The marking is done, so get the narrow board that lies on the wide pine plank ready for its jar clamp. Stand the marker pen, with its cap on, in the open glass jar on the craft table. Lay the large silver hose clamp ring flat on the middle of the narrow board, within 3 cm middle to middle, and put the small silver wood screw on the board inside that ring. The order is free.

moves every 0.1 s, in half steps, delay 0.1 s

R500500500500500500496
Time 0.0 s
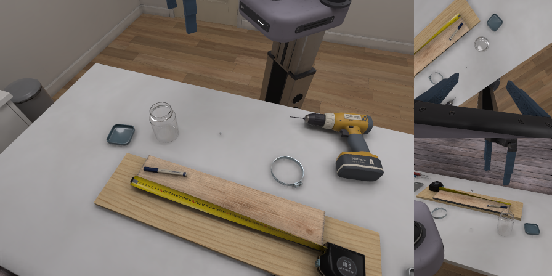C553 R479573399500600501459499591128e535487449

R497506493500502500500
R491518484499504502484
R482536469496510502500
R473554450495516504488
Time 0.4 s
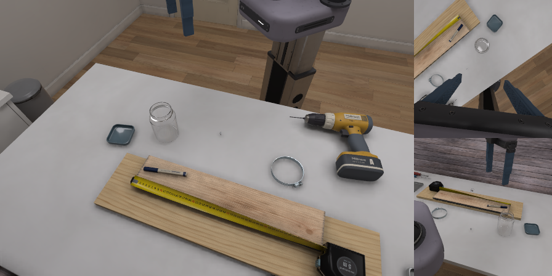C553 R477577396499600500462500593112e533489447

R468568437494518505500
R464574432492520504487
R464574432491522506500
R464574432491520506488
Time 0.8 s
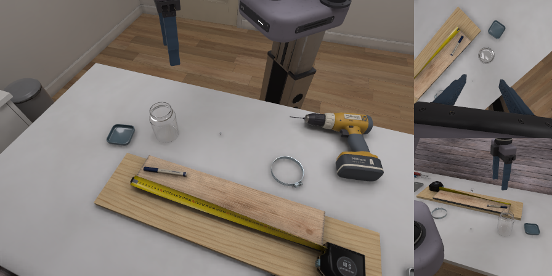C553 R470592382495600496477503597087e524495436

R464574432491520506500
R463574434493520507489
R464574435493520507500
R468574437491518506489
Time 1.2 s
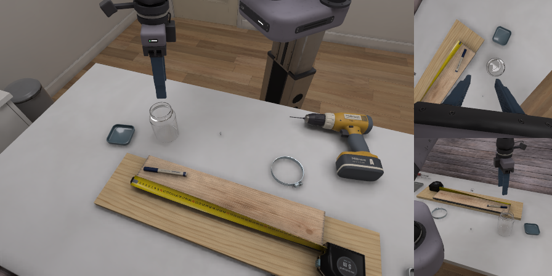C553 R462609368490599492491507599064e516506425

R467574439491518506500
R466572440494518505489
R467572441494518505500
R469572443492516504491
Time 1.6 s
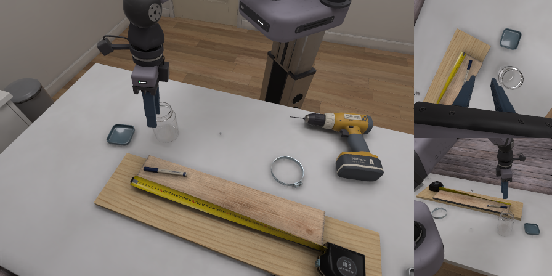C553 R455625355486598489504511599042e510520415

R468572447492514504500
R470574451494514505493
R474574456494512505500
R478570461495510504500
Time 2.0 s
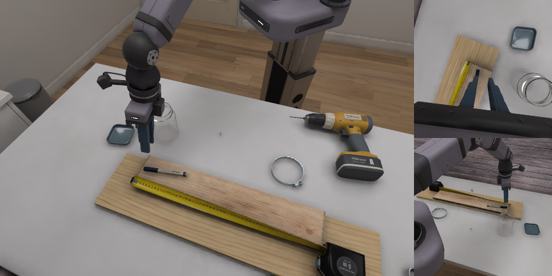C553 R449641345482597487514515598026e506539407

R480558472498506503500
R488540485498504503500
R493520493
R497506498
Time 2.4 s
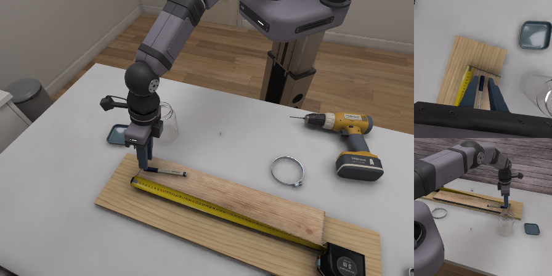C553 R446650341480597487517517597026e505551405

hold
hold
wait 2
R500500500500500500497
R499504497
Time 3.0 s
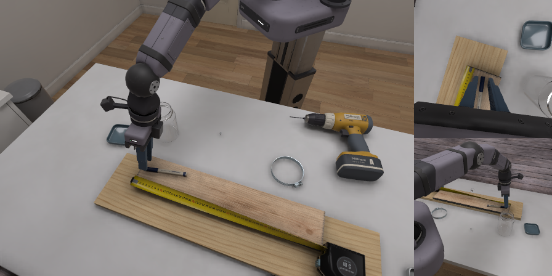C553 R446650341480597486517517597025e505551405

R499510497500498500497
R499512497
R497510498
R497510498
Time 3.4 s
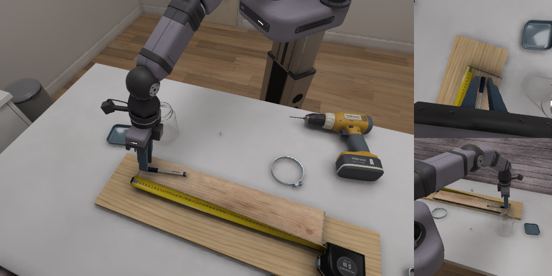C553 R446652340480597486516517597022e505554405

R498510499
R499510497
R499510497
R501510498
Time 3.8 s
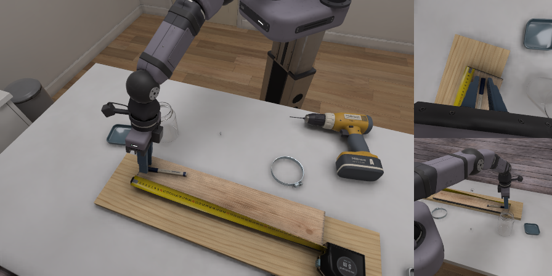C553 R446654340480597486516517597022e505557405

R500508500
R500506500
R499506497
R499506497
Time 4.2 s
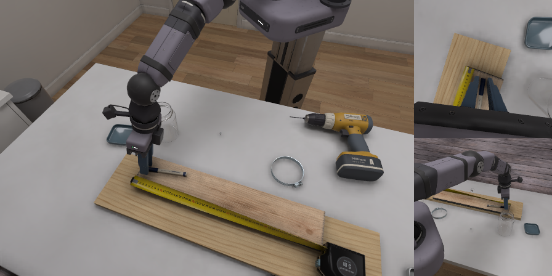C553 R446656339480597486516517597022e505559405

R501506498
R500506500
R500500500
hold
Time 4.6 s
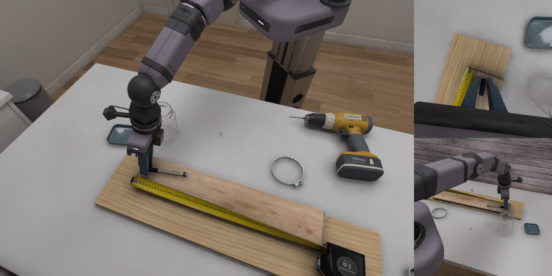C553 R446656340480597486516517597022e505560405

hold
hold
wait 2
R500500500500500500494
hold
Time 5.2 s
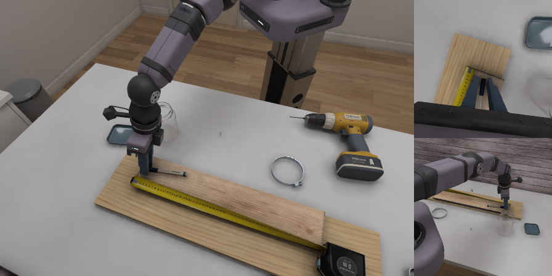C553 R446656340480597486516517597020e505559405

R500502500
hold
R500500500500500500493
hold
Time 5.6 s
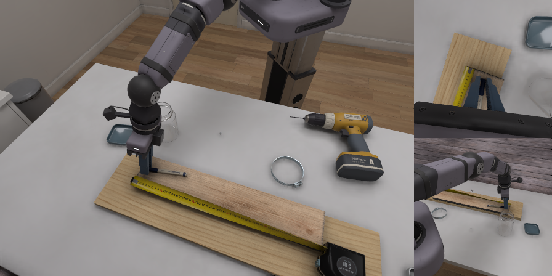C553 R446656339480597486516517597013e505559405

R500500500500500500495
hold
R500500500500500500495
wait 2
R499486504
R500466510501500503500
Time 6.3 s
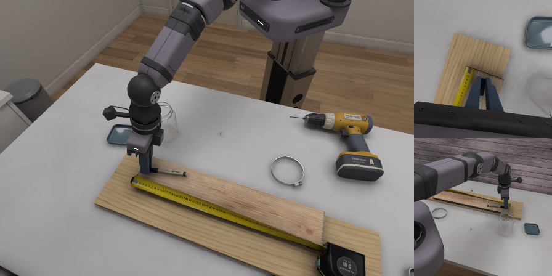C553 R446654340479597486516517597012e505558405

R500438522505504511500
R502420533511508520500
R501414537514508529500
R502420540516510533500
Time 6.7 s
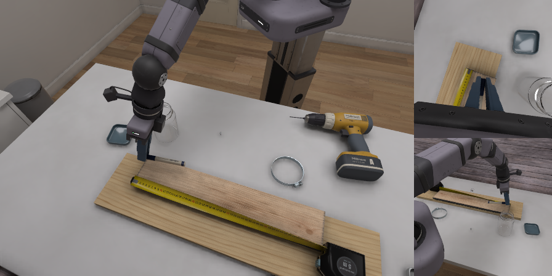C553 R446640346466594493518514597012e510537405

R500426539516512533500
R499430540518512531500
R499436540516512533500
R500438539518512534500
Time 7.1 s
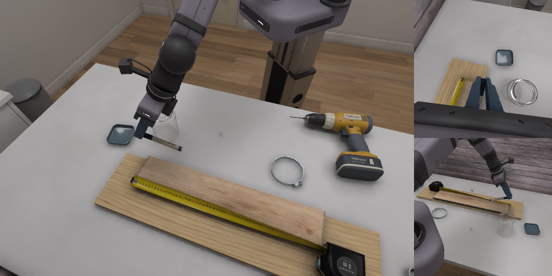C553 R446625354445583506523508597012e518525406

R500440539518512534500
R499442540515512535500
R497446544515510535500
R499448545516510533500
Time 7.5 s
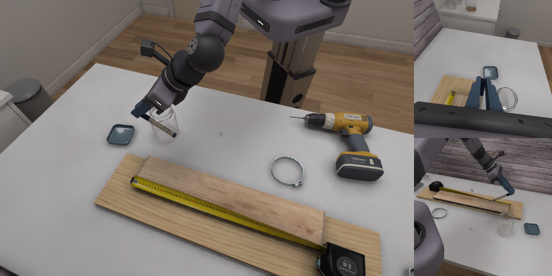C553 R446612363427565520529503596012e524521405

R500454546516512533500
R499458548515512535500
R500466550515512535500
R499474555516512533500
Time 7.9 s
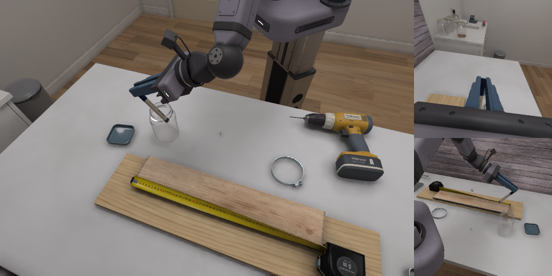C553 R446602375415540534538501593012e527522403

R500486558516510530500
R501494556514510529500
R501498544510508524500
R500502529507504514500
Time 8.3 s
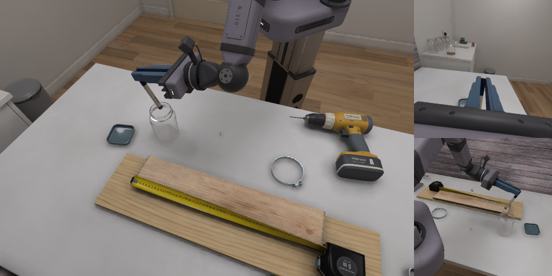C553 R446600384412521542543500590012e527527400

R500504514503502507500
hold
R500500500
hold
R500502500
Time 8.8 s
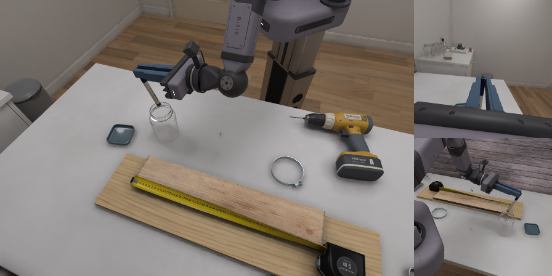C553 R446601386411518543543500590012e527528400

R503512499
R506526499
R511546495
R513566495
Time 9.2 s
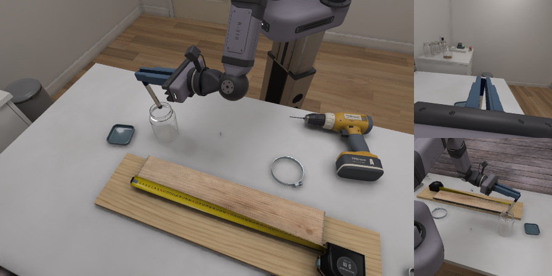C553 R447606386411518543544500590012e527532398

R516578491
R516580491
R516578491
R514574493
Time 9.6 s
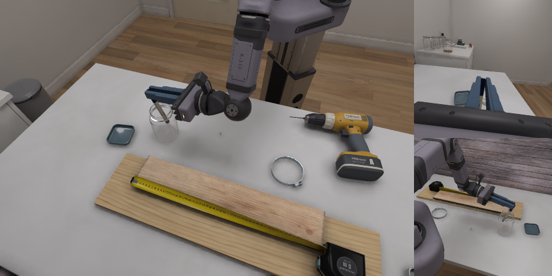C553 R451623384411517543544500590012e528547393

R513558495
R508538496
R504520498
R503510499
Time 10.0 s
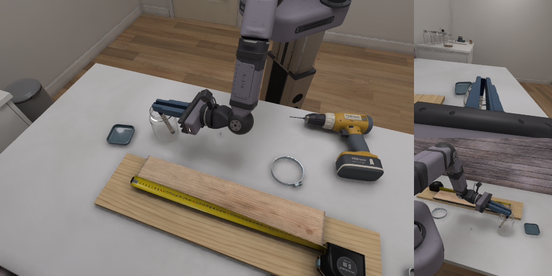C553 R452633383411518543544500590012e529556392

hold
hold
hold
R500500500500500500510
R500500500500500500508
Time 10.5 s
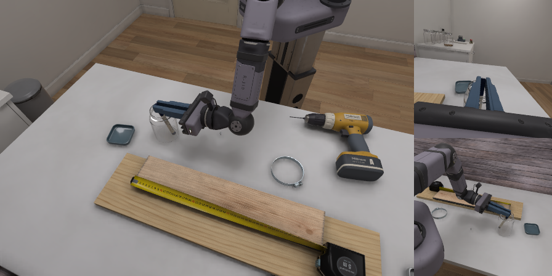C553 R453633383411518543543500590012e529556392

hold
hold
hold
hold
R504490498
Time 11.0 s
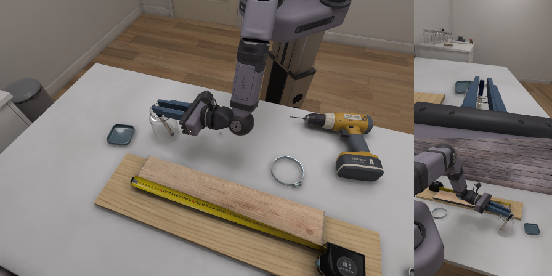C553 R453633383411518543543500590020e529556392

R512476493501500498503
R531462487503494495500
R547456481506488492505
R556464478509482487500
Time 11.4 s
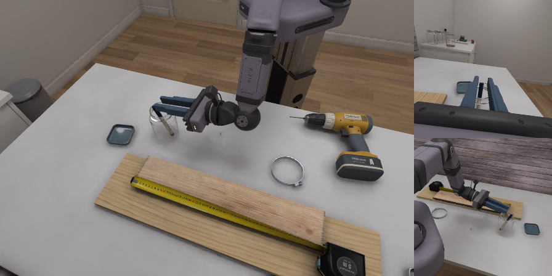C553 R460625380410521537537496593029e533547392

R559480477512476482506
R556494478513474480500
R555500479513474480505
R555502479513474480500
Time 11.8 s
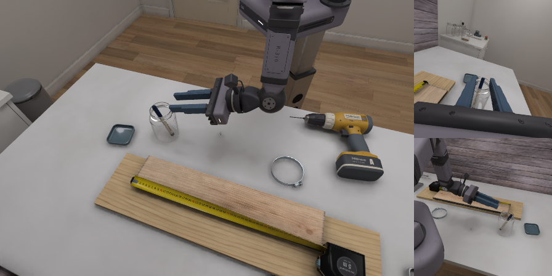C553 R473623375407531521516482597040e542534394

R553502478515472478506
R552502480515472478500
R552504480513474480506
R554504481513474480500
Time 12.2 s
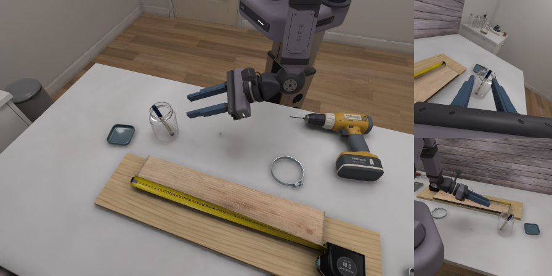C553 R483624371410542508495472596052e549524397

R555504479513474480505
R553502478512474479500
R552502480512472479506
R552504480513472480500
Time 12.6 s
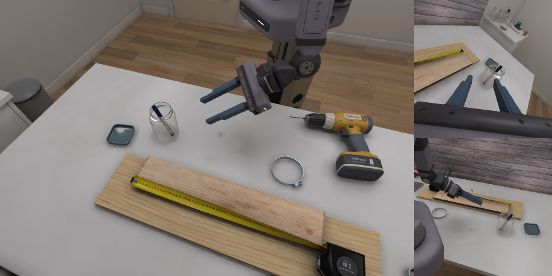C553 R496625366418557493468465588063e553516403

R553504478515474478506
R553504478515474478500
R552504480512472479506
R553504478512472479500
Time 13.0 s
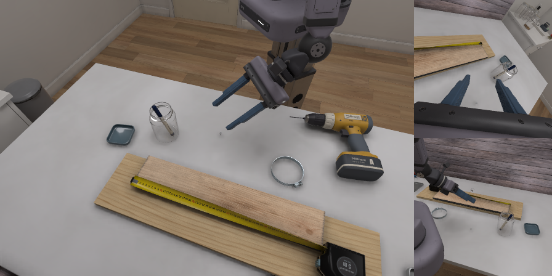C553 R508626361430570484446464576074e555509408

R553506478513474480505
R553508478515474478500
R553508478515472478506
R552508480512472479500
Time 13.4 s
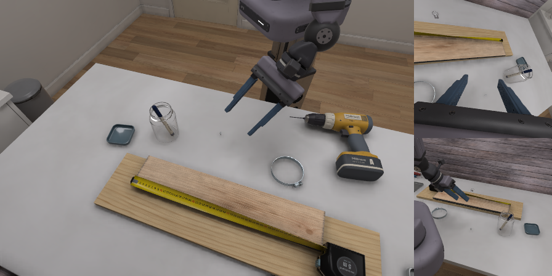C553 R518627357444580479429466561085e555505412

R552510480512474479506
R553512478515474478500
R553514478515472478505
R555516479512472479500
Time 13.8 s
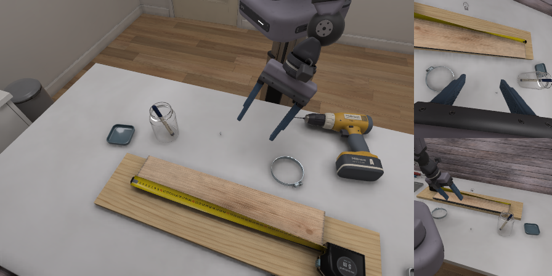C553 R529629352461590478413473542096e554504413

R553516478512472479506
R553518478513472480500
R553522478513472480506
R555530479513470477500
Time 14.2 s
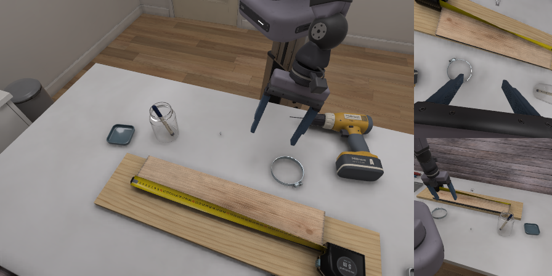C553 R542634347482597482403485518108e554507410

R553536478513470477505
R552548477512472479500
R550562480512476482500
R533572486508484488500
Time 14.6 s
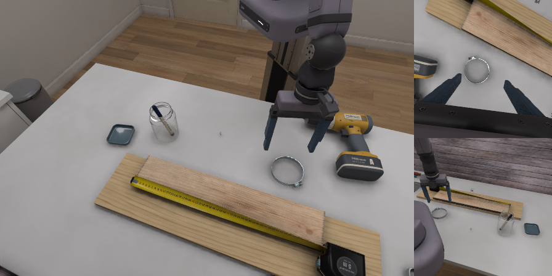C553 R552644343497599488400497501113e553516402

R516574494503490492500
R506558499
R501538498
R500518500
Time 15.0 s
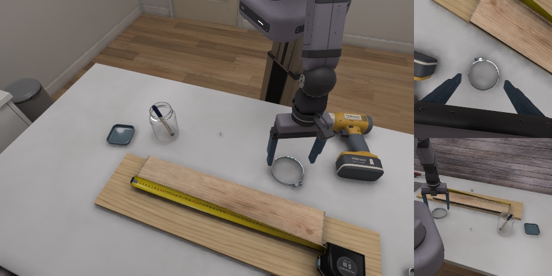C553 R554656342501599490400501496113e553526397

hold
hold
hold
R499506497
R499512494
